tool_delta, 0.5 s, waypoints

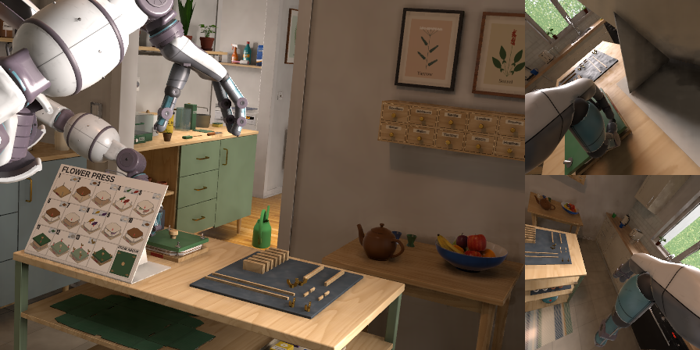R -111 155 1305, 1 100 -1, 94 -1 33, 119, tips 21 -14 152, 30 130 154, 6 130 155. L -328 631 2146, 0 100 1, -77 0 64, 1, tips 25 -41 133, 28 -70 135, 9 -55 81. Base. Camera 687, 2 18 98, 100 -8 0

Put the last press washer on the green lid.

R500500500t500500500i500500500m500500500 L500500510500500500499t500498500i500501499m500500500 B500500500
